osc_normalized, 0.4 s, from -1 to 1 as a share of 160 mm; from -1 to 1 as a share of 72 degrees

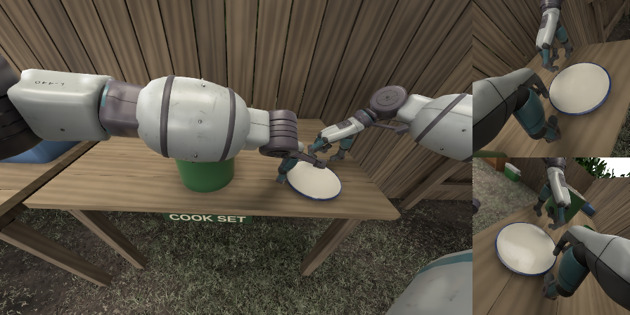R 511 -555 48, 5 7 -100, 50 86 9, 31, tips 24 23 136, 24 94 138, 9 54 93. L 521 -381 51, 6 -7 -100, -49 87 -9, 31, tips 24 -23 136, 24 -94 137, 9 -54 93. Base. Head -28 39. Camera 254 -40 438, 68 -36 -63, -47 -88 0

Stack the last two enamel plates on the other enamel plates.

[-0.001, -0.013, -0.050, 0.000, 0.000, 0.000, 0.47, 0.000, 0.000, 0.000, 0.000, 0.000, 0.000, 0.000, 0.000, 0.000, -0.035, -0.005, -0.050, 0.000, 0.000, 0.000, 0.48, 0.000, 0.000, 0.000, 0.000, 0.000, 0.000, 0.000, 0.000, 0.000, 0.000, 0.000, 0.000, 0.000, 0.000]
